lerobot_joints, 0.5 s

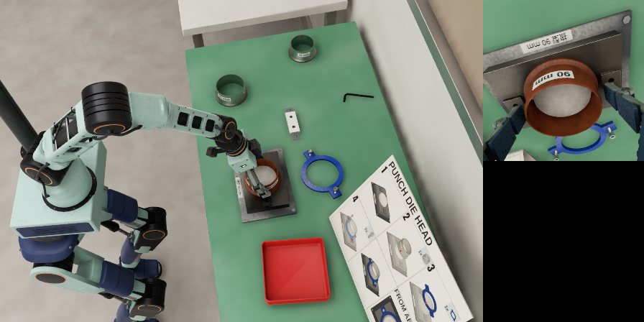R joints 23 37 35 116 -62 22 54, 554 51 57, 34 3 -94, -9 100 0, 115. Torso joints 340. Base. Camera 561 -768 1446, -4 53 -85, 100 -5 -8
{"j1.pos": 22.8, "j2.pos": 37.3, "j3.pos": 34.6, "j4.pos": 116.4, "j5.pos": -62.3, "j6.pos": 21.8, "j7.pos": 54.4, "grip.pos": 83, "t1.pos": 339.8, "forward.pos": 0.0, "left.pos": 0.0, "turn_left.pos": 0.0}

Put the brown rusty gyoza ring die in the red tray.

{"j1.pos": 22.5, "j2.pos": 37.2, "j3.pos": 34.5, "j4.pos": 116.3, "j5.pos": -62.4, "j6.pos": 22.3, "j7.pos": 54.6, "grip.pos": 58, "t1.pos": 340.0, "forward.pos": 0.0, "left.pos": 0.0, "turn_left.pos": 0.0}
